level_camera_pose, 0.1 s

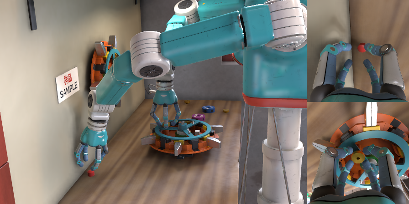R 24 489 1350, 0 100 -1, 100 0 -4, 33, tips 0 -23 123, 23 0 123, 0 23 124, -23 0 123. L -229 546 1164, -27 96 7, 82 19 55, 40, tips 0 27 123, 27 0 124, 0 -27 123, -27 0 124. Base. Camera 592, -1 29 96, 100 5 0
R506622588500600499600500496033t500500500i500500500m500500500r500500500 L443636541473596507582519555040t500500500i500500500m500500500r500500500 B500500500

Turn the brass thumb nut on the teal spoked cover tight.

R506622587500600499590500544031t500502500i498500500m500497500r503500500 Li501500500
